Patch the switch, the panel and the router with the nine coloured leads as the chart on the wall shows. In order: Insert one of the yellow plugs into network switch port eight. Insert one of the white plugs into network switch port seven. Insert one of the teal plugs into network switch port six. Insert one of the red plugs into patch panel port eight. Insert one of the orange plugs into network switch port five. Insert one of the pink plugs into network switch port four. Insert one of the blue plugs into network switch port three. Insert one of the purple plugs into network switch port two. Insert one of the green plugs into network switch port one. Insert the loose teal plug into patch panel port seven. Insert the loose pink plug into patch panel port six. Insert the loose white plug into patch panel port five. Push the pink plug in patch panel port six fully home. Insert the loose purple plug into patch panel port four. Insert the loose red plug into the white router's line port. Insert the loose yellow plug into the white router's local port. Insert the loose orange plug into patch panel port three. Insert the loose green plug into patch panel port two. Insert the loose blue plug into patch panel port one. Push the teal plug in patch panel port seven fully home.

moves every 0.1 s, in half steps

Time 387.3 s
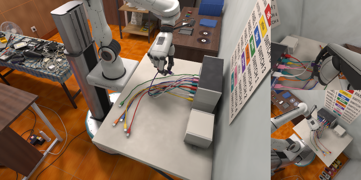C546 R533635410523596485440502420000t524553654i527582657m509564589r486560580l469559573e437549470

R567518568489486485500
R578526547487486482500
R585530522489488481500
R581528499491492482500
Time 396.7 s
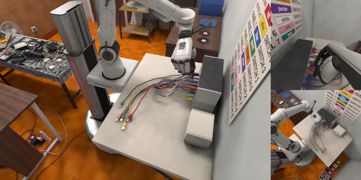C546 R566644412538589475444500417000t519559653i529581658m509562600r486557590l470556580e463549466

Ri500481489r500500496
Rm500500496r499501496l500501497
Rm500500496r499501496l500501497
R514500493t509513494i501482490m500500497l500500498
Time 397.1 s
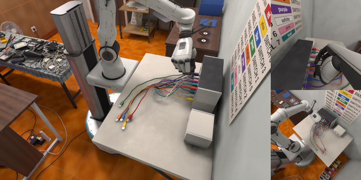C546 R567644412538589475444500417000t518559653i528581658m509562595r486557585l470558577e463549466

R502500499t508504497i500489493m500500503r500500502l501499502
R495502503t506494500i498499497m500500509r500498505l500500505
R491504504502498499500t504490501i496504498r500500508l500499505
R489502505502498499500t504490502i498506500m500500508r500500506l500500504
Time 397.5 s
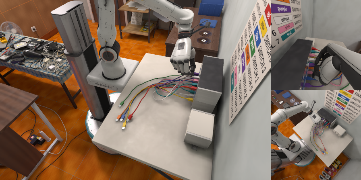C546 R565644413539589475445501416000t523554653i527580655m509562601r486556589l469557580e461548466

R493500503500498500500t503491502i498507501m500500503r500501505
Rt501497501i498505501m499500502l500500502
Ri498504501l500499502
Rt499502500
Rl501499501
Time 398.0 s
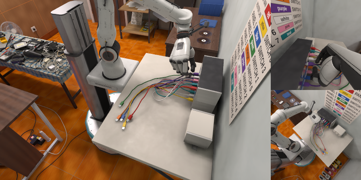C546 R565644413539589476446500416006t525547655i525586656m509562605r486557594l469556583e460548466

Rl501499501
Ri499502501
hold
Rt500505500i500496501
R497504499
Ri501495500
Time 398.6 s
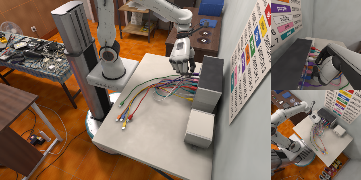C546 R565645413539589476446500416000t524552655i525584657m509561605r486557594l470555585e460548466

Rt500503500i501494500
R502500499t500503500
R505498497502502499500i500494500
R509494496t500504500i501494499
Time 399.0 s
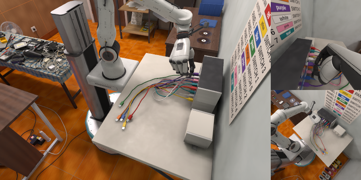C546 R565645413539589476445501416000t524555655i526580658m508561605r486557594l470555585e460548466

R511492495500502500500t500504500i500498499
R511492495t501500500
R513494494t503503498i501494497m500501499r500500499l500501499
R514496493t504503498m500500498r500500497l500501498
